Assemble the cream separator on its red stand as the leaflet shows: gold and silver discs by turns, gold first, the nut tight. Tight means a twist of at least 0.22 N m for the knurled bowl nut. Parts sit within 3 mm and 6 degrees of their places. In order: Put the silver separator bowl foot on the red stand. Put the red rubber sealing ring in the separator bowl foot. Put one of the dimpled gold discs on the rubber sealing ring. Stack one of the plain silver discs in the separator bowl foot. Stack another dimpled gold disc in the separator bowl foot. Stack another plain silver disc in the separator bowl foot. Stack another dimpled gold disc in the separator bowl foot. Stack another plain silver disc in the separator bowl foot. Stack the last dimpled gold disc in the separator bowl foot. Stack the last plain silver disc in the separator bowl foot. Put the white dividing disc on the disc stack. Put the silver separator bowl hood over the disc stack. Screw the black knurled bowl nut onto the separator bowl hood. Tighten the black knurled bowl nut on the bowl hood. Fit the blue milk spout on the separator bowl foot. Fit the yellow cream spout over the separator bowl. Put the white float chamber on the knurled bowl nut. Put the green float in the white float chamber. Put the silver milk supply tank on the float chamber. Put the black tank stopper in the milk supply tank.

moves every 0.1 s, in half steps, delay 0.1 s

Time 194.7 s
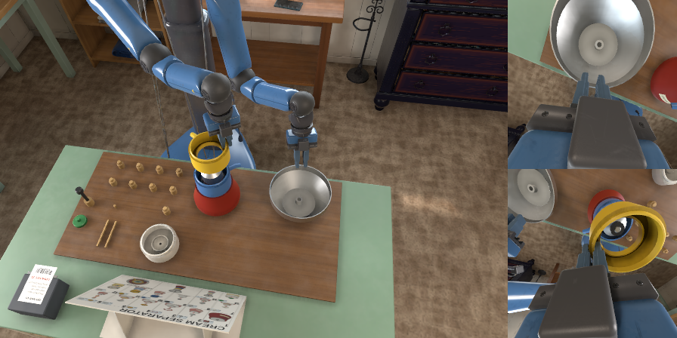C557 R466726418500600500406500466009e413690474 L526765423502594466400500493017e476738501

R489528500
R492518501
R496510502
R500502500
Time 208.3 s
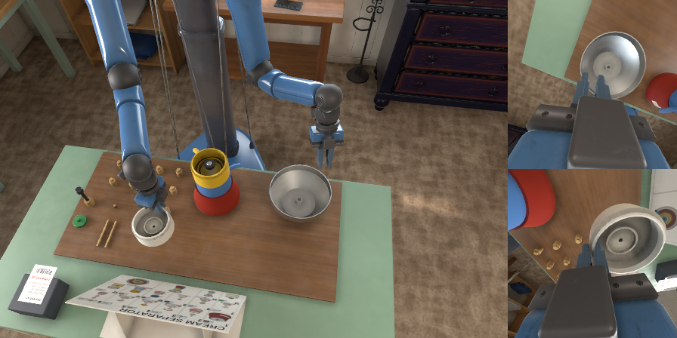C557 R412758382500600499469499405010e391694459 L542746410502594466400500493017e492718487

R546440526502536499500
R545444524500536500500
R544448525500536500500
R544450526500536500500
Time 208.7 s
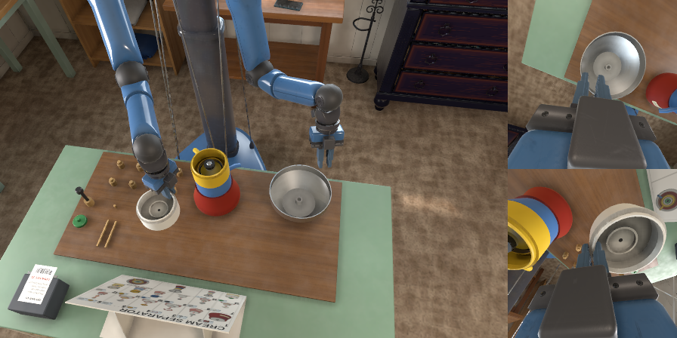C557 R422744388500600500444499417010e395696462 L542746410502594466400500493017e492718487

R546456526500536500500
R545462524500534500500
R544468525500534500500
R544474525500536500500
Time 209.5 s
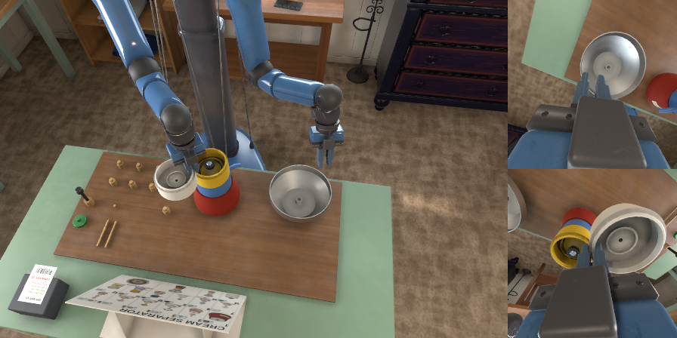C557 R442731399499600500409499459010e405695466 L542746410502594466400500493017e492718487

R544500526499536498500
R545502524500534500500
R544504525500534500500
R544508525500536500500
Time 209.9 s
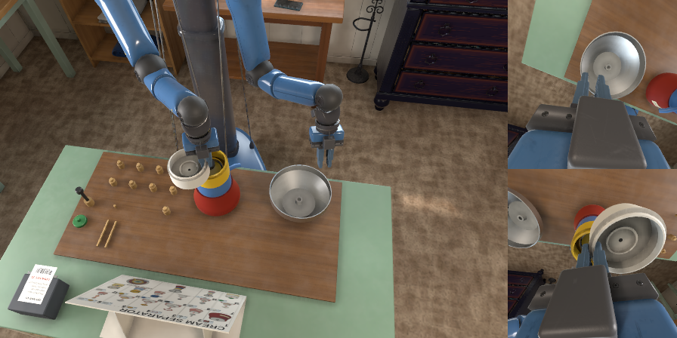C557 R452731404500600499401500485010e409694468 L542746410502594466400500493017e492718487

R543510523500534500500
R537508521500530500500
R527506517500522500500
R516502511500512500500
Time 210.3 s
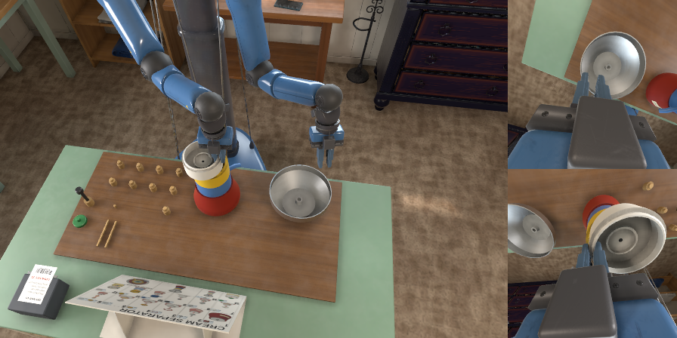C557 R461733410500600500401500511010e413694471 L542746410502594466400500493017e492718487

R506500504
R500500500500502500500
hold
hold
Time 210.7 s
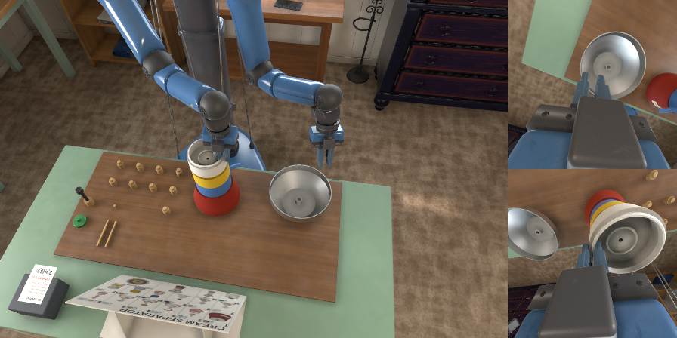C557 R464734411500600500401500517010e414694471 L542746410502594466400500493017e492718487

hold
R501504502
R502512504
R501516502
R500514500
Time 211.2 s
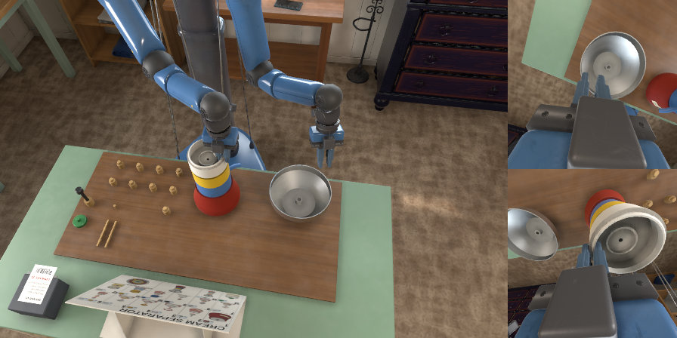C557 R464735411500600500402500517010e414694471 L542746410502594466400500493017e492718487

hold
hold
R500500500500500500518
hold
hold
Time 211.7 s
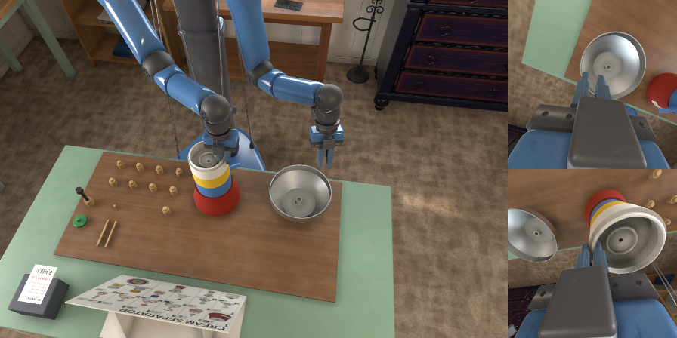C557 R464737411500600500401500517010e414694472 L542746410502594466400500493017e492718487

hold
hold
hold
R501496502
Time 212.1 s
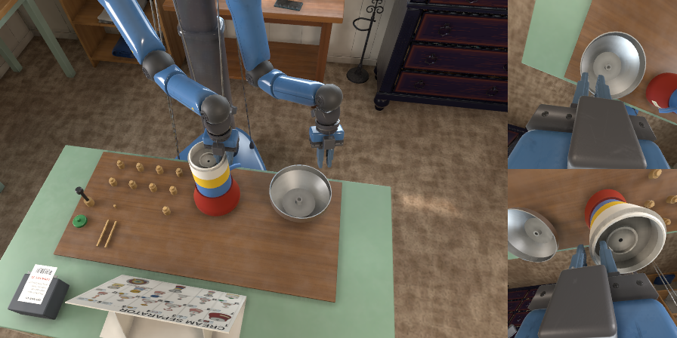C557 R464737411500600500401500517028e414694472 L542746410502594466400500493017e492718487

R499476503
R498454496
R497436479
R494430457
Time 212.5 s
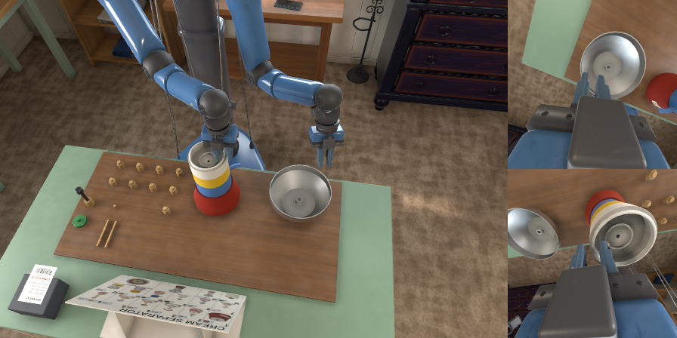C557 R464730410500600500401500517028e415693471 L542746410502594466400500493017e492718487

R483444431498502501500
R468468416
R446490417496504502500
R427506427494504501500
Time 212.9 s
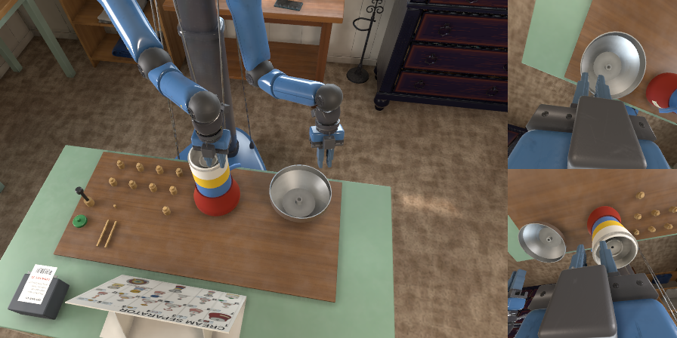C557 R459720394499600499402500519028e416683461 L542746410502594466400500493017e492718487

R415520446494504501500
R408528459494506501500
R406534474492506501500
R407540482493506503500
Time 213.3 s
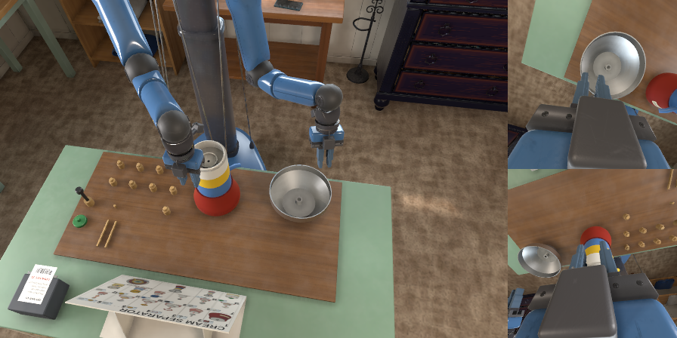C557 R439725383499600494403500522028e407683456 L542746410502594466400500493017e492718487

R407544488495504502500
R407546493495504502500
R407548497495506502500
R408548499494506501500
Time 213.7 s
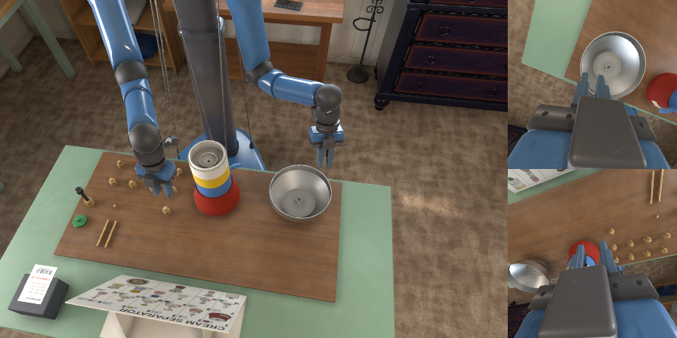C557 R419735380497599490403500526028e396693459 L542746410502594466400500493017e492718487

R407546502494504501500
R407546502495504502500
R409548501495506502500
R409550501493506503500
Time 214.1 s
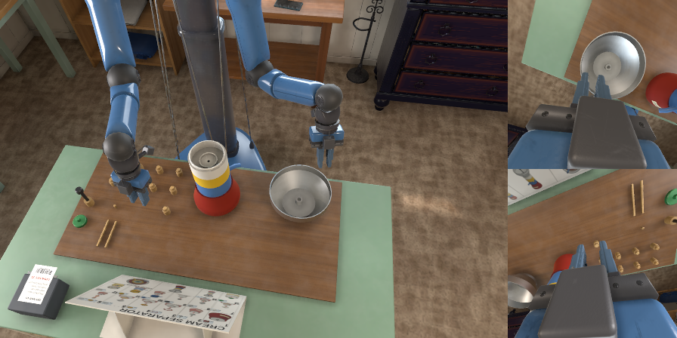C557 R398746380496599486404500530028e386700465 L542746410502594466400500493017e492718487

R409548501493506503500
R408548503495506502500
R408550505495504502500
R409550507495504502500
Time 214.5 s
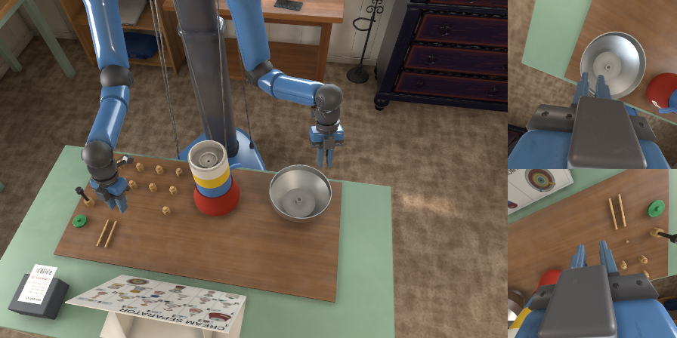C557 R377757380494598482406500534028e377705470 L542746410502594466400500493017e492718487

R411550511495506502500
R411552511495506502500
R412552512495504504500
R412552514495504504500
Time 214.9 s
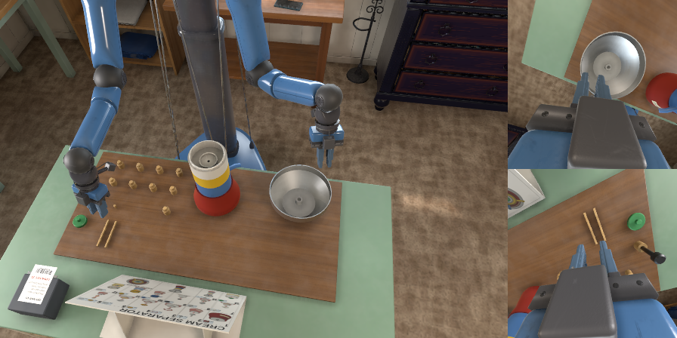C557 R357769382491597478407500537028e370708475 L542746410502594466400500493017e492718487

R413554516495504502500
R414554518495504502500
R421550519495504502500
R430546520495504502500
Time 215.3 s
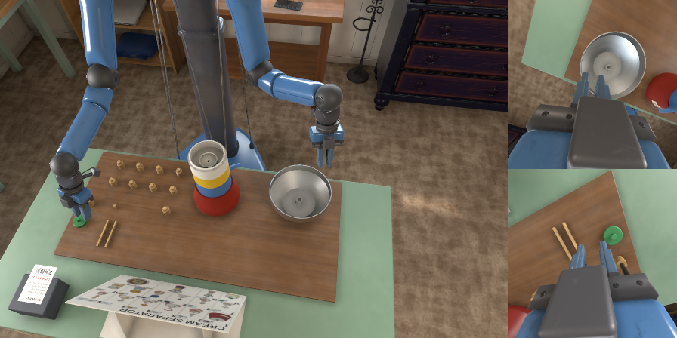C557 R337781386489596475408500540028e363708477 L542746410502594466400500493017e492718487

R450532515
R472518510498502501500
hold
R498500501
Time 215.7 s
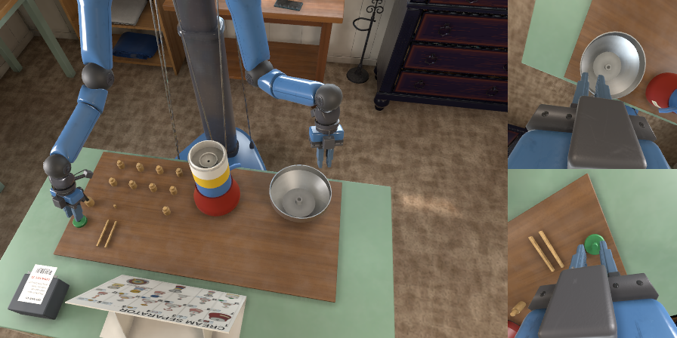C557 R328788389488595473409500542028e359708478 L542746410502594466400500493017e492718487

hold
hold
R498516501501500502503
R498532501
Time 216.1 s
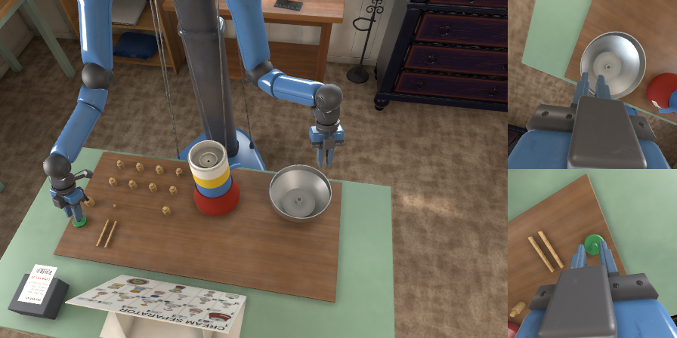C557 R328788389487595473409500542028e359708477 L542746410502594466400500493017e492718487

R498530501500500500500
R500520500
R500510500
hold
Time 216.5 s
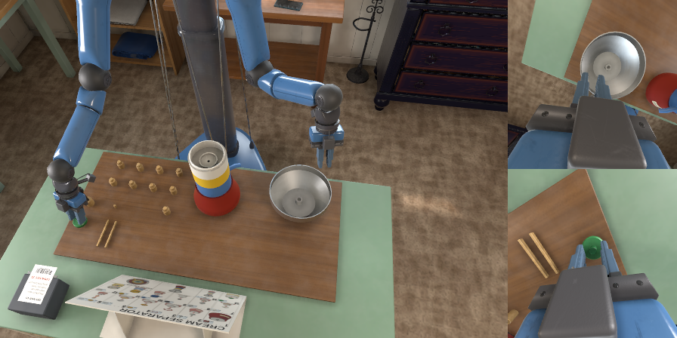C557 R328794389487596473409500542031e358706475 L542746410502594466400500493017e492718487

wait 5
R500498500500500500469
hold
R500500500
hold
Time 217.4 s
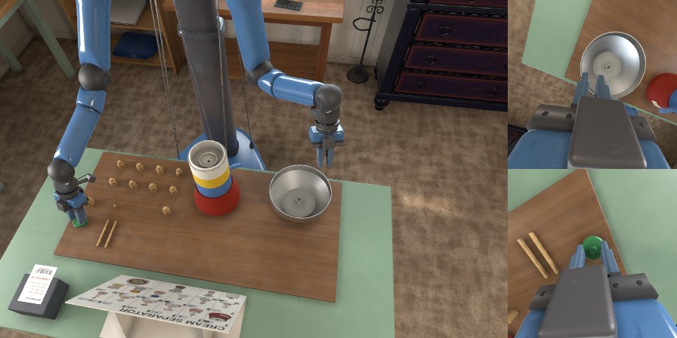C557 R328794389487596473409500542031e358706474 L542746410502594466400500493017e492718487

hold
hold
R500488500
R504466500
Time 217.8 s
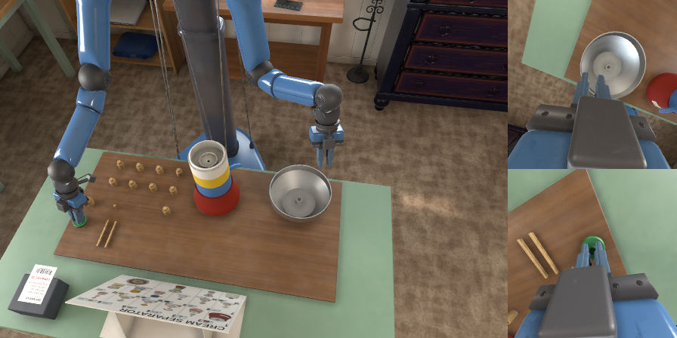C557 R328794389487596473409500542012e358706474 L542746410502594466400500493017e492718487

R519442505500498500500
R543426509500494500500
R564422511500492500500
R575426513500492500500
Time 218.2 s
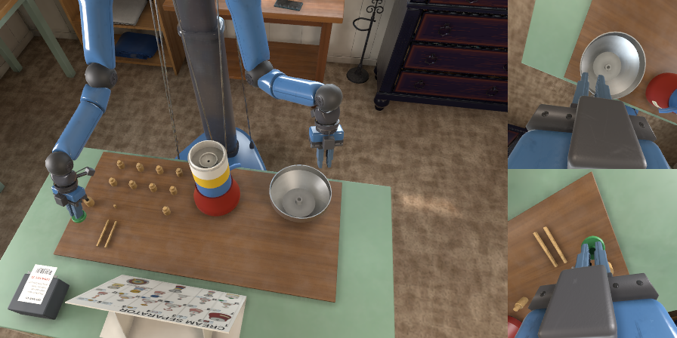C557 R332782390488595473408500540012e362710481 L542746410502594466400500493017e492718487

R580432513500490500500
R582434512502490499500
R584436511502490499500
R584436513501490497500
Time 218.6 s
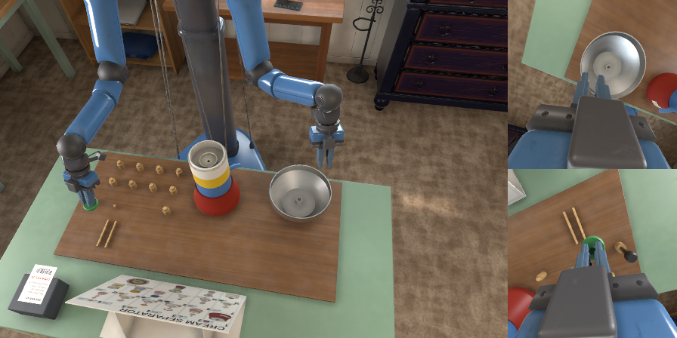C557 R349766393489595472406499534012e368714488 L542746410502594466400500493017e492718487

R587438514501490497500
R589440513500488500500
R590440511500488500500
R590442511502490499500
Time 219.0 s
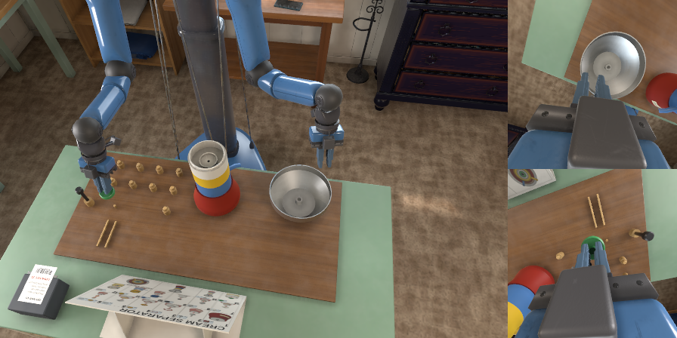C557 R368753396492595471403499526012e373715491 L542746410502594466400500493017e492718487

R591444513502488499500
R593446512500488500500
R594446511500488500500
R594448511502488499500
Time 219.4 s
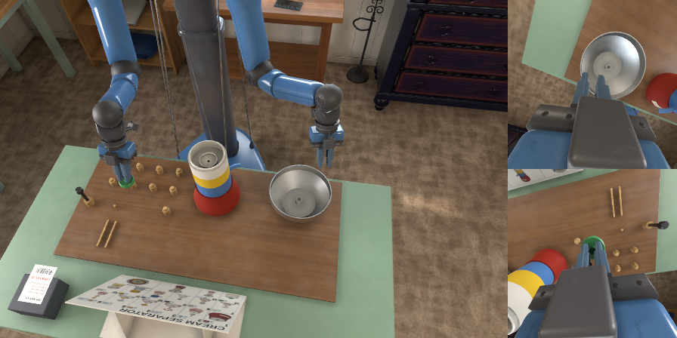C557 R388740399494595470402499517012e379714489 L542746410502594466400500493017e492718487

R595450513501488497500
R595452513499490498500
R595454513500488500500
R595456513502488499500
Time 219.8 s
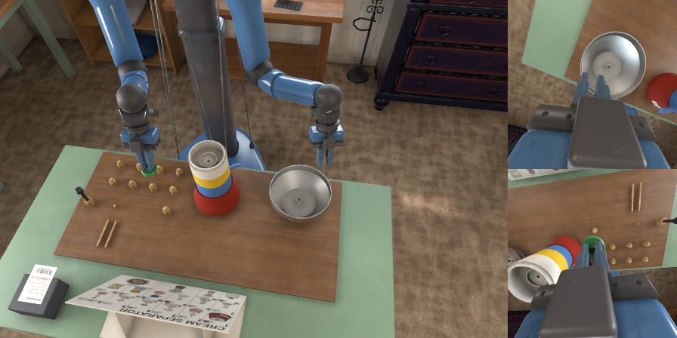C557 R409729402497595470400500509012e387712485 L542746410502594466400500493017e492718487

R599462516502488499500
R601470517500488500500
R601486521499488498500
R597504527499488498500
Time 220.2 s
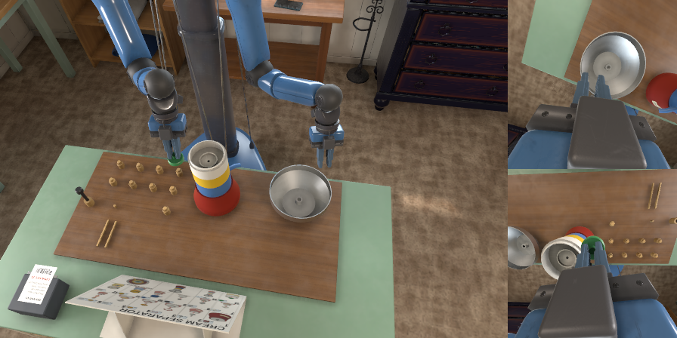C557 R431720405499596470400499500012e397707480 L542746410502594466400500493017e492718487

R580530528500488500500
R554556529500492500500
R528562525499496498500
R510544513
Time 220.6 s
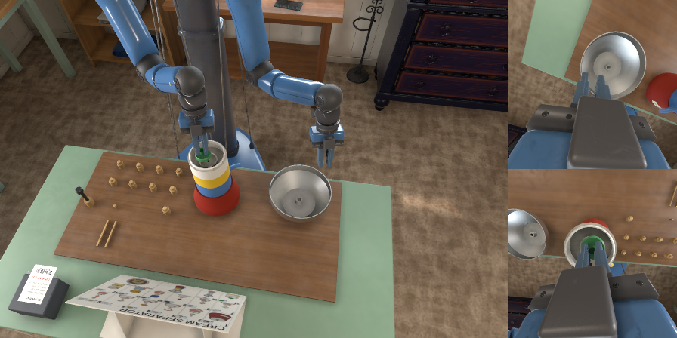C557 R449727411501596470400499492012e403707484 L542746410502594466400500493017e492718487

R501524506
hold
hold
hold
